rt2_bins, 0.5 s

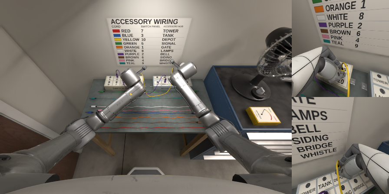R 769 -191 95, 32 39 -86, 78 -63 0, 1, tips 16 38 135, 18 61 136, 7 49 68, -11 46 61. L 719 55 93, 31 -40 -86, -78 -63 1, 1, tips 16 -38 134, 17 -61 136, 7 -49 68, -11 -47 61. Base. Head 0 54. Camera 129 0 703, 58 0 -81, 0 -100 0

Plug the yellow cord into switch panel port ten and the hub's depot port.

0 125 129 123 128 128 128 255 128 128 128 128 128 128 128 128 128 128 128 128 128 129 120 128 128 128 255 128 128 128 128 128 128 128 128 128 128 128 128 128 128 128 128 128
